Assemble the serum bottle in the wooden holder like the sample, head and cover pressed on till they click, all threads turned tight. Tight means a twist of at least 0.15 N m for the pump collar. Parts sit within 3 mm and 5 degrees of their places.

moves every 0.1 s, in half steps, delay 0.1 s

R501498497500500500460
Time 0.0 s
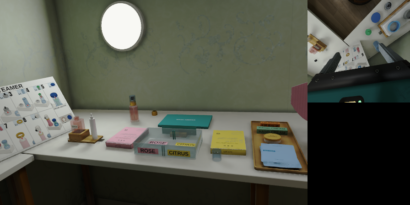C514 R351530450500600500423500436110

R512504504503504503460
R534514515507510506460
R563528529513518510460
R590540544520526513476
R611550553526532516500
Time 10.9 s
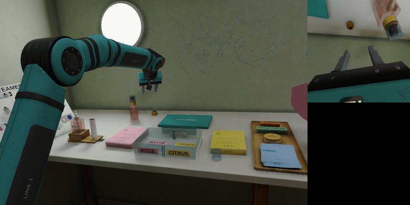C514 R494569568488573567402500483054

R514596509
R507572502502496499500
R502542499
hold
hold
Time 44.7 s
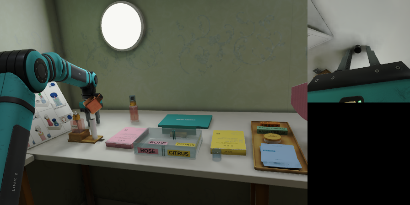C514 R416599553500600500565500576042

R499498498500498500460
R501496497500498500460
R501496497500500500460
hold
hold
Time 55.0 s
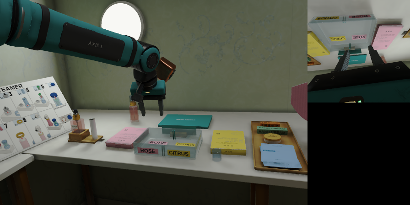C514 R501564458507589545401499516054

R625540425517516495500
R623544425515516494500
R621548426515516494500
R619552427515516494500
R618554430515514494500
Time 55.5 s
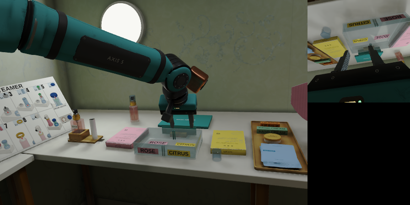C514 R525573444514583553404500526054

R608554436515514494500
R596550443513512495500
R574540453511510496500
R553530466507508497500
R531518479
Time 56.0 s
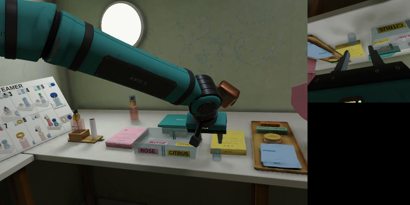C514 R543582433521578559406499534054

hold
hold
hold
hold
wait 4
R503516507
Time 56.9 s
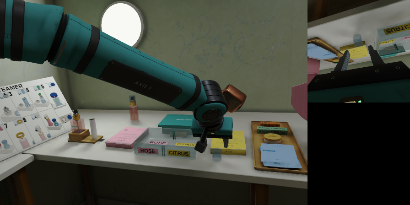C514 R545584432522578559406500535054

R504534516
R508554525
R509560529
R511552528
R509540522
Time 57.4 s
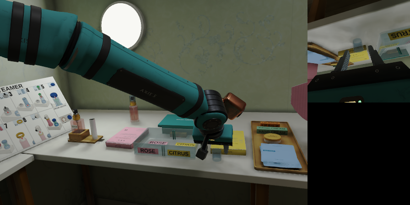C514 R546593437521578559406500535054

R506522515
hold
hold
hold
R499498498500500500460
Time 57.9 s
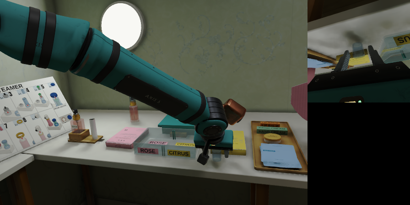C514 R547596439522578559406500535054

R499498498500500500460
R499498498500500500460
R499498498500500500490
R499498498500500500490
R499498498500500500490
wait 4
R497474499
R494446500500498500500
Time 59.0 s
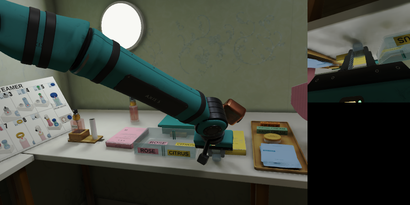C514 R547596439522578559406500535030

R478412509502494499500
R459394521500492500500
R432396534500490500500
R409408547500490500500
R388432555500490500500
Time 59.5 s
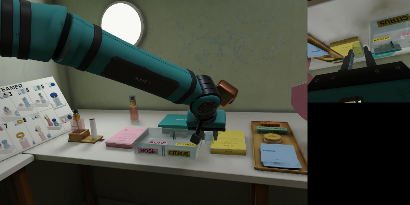C514 R538578443519578560405500530030

R376452562502492499500
R371466564502492499500
R369472567503492501500
R369474567501490502500
R369476565501490502500
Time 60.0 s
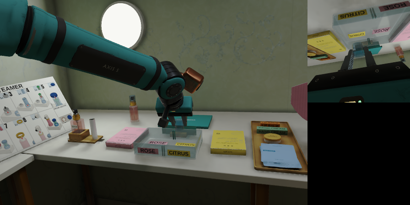C514 R514571456516578561403500525030

R369476565501492502500
R369474565501492502500
R369474565500492500500
R369474565500492500500
R369474567502492499500
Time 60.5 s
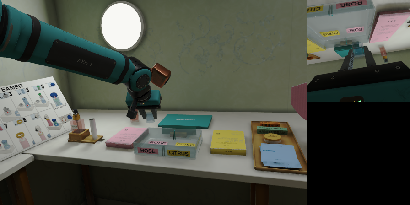C514 R488567470513578561402501520030

R369474567503490501500
R369474567503490501500
R369474565501490502500
R369474565501492502500
R369474565501492502500
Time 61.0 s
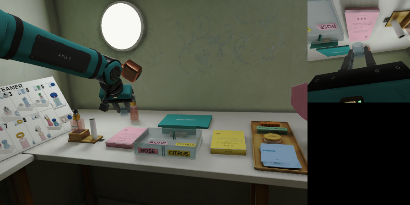C514 R463562483509578562401501514030

R369474565501492502500
R369474567501492502500
R368476567501490502500
R367478566
R367484566502490499500
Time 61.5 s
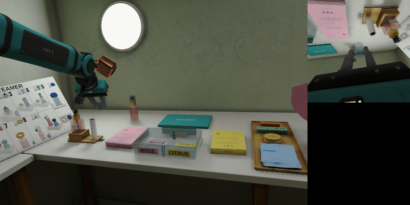C514 R437558497506578562400500509030

R371492564502492499500
R380500560502492499500
R394506553501492502500
R416508542
R438506529
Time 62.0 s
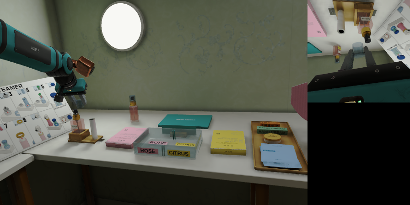C514 R415558508503578563400500504030

R464504517
hold
R492498501
R497496497
hold
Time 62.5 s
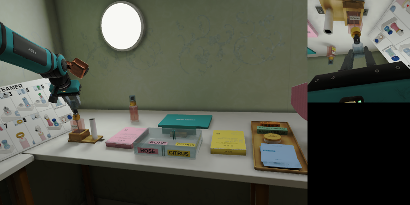C514 R410559511502578563400500503030

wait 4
R501496497
hold
hold
R501502497
R501508497
R501520497
R501530497
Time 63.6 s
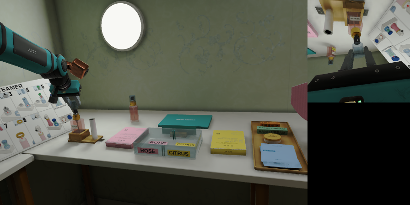C514 R411561511502578563400500503030

R499534498
R499532498
R499524498
R500522496
R499520498
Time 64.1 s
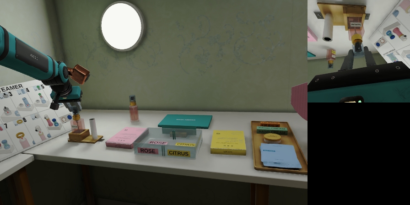C514 R410567511502578563400500503030

R501522502
R500526504
R501530504
hold
hold
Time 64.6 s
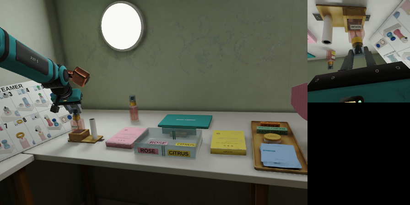C514 R410568511502577564400500503030

R501518502
R502508499
R501498497
R501490497500500500500
R502488495
hold
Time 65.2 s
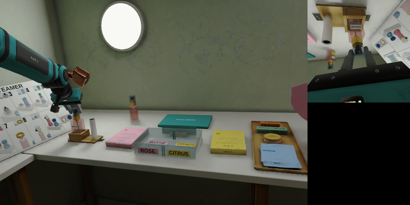C514 R410568511502577564400500503030

R500488496
hold
hold
hold
R501500497
R501504497
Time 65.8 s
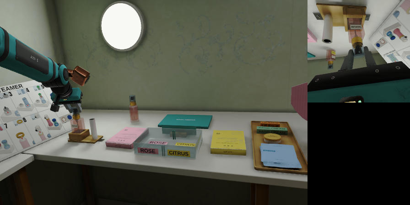C514 R410567511502577564400500503030

hold
R501502497500500500524
hold
hold
hold
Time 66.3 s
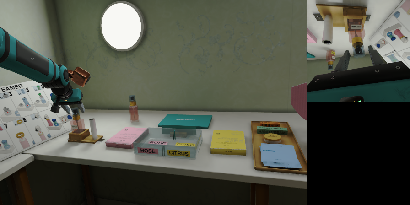C514 R411568511502577564400499503054

R499496496
hold
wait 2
R500480483
R498462462
R499440432
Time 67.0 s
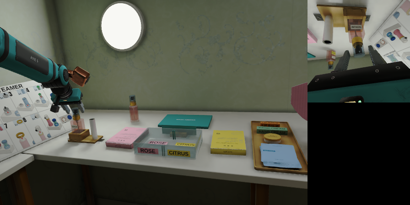C514 R410566509502577564400500503054

R498428408
R496432398
R497442400
R497456417
R499470438
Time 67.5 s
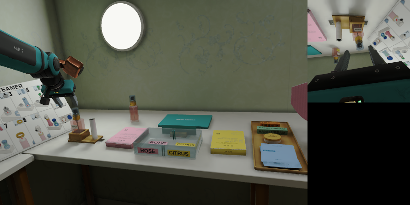C514 R410555491502577564400500503054

R500482461
hold
hold
hold
hold
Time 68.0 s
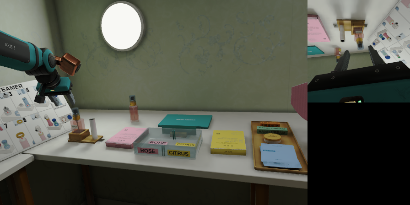C514 R410553487502577564400500503054

hold
hold
hold
hold
hold
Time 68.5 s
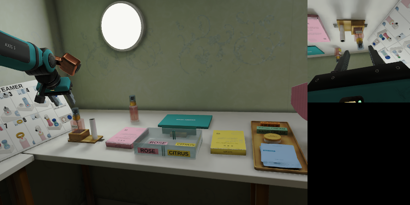C514 R410553487502577564400500503054

hold
hold
hold
hold
hold
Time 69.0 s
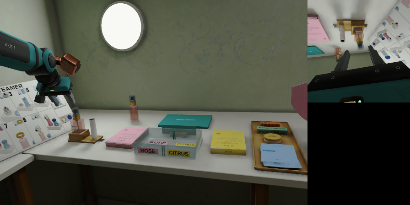C514 R410553487502577564400500503054

done
